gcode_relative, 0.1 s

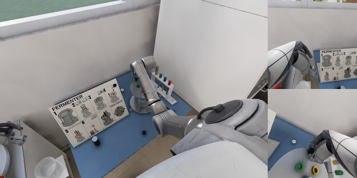R 673 -443 970, -1 1 -100, 98 -20 -1, 21, tips 15 31 134, 26 68 136, 6 69 135, -11 47 60. L 538 205 1122, 12 -56 -82, -98 -21 0, 18, tips 16 -27 122, 18 -75 123, 7 -47 80, -11 -43 71. Base. Head -34 48. Camera 122 -41 1617, 55 -37 -74, -56 -83 0

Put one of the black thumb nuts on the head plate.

T1 G91 G1 X0.3 Y-0.2 Z0.0 A-0.1 B-0.1 C-11.8 S4.2
T1 M100 (thumb) 0.5 6.2 -1.5
T1 M100 (index) -0.7 -3.3 -0.7
T1 M100 (middle) 0.0 -3.3 -1.6
T1 M100 (ring) 0.0 0.9 -2.6
T2 G91 G1 X-0.2 Y-0.5 Z0.2 A0.0 B0.0 C0.0 S17.4
